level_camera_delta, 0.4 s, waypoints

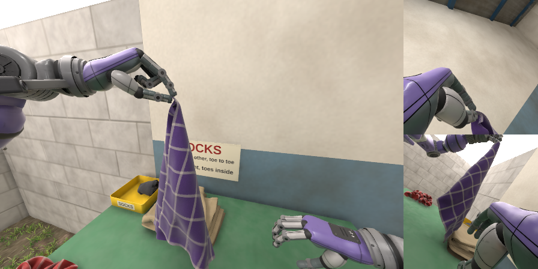R 210 354 237, -51 82 26, -73 -57 37, 51, tips 14 14 124, 21 80 125, 3 80 126, -13 80 122. L -69 -7 289, 77 57 29, -53 82 -20, 0, tips 14 -41 124, 17 -55 125, 6 -45 63, -10 -43 56. Base. Head 25 15. Camera 1336, 0 26 97, 100 0 0

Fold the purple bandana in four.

R500500500500500500501t500501500i500499500m500500500r500500500 L500500500t503491496i501510496m500500500r500500500 B500500500 E500501
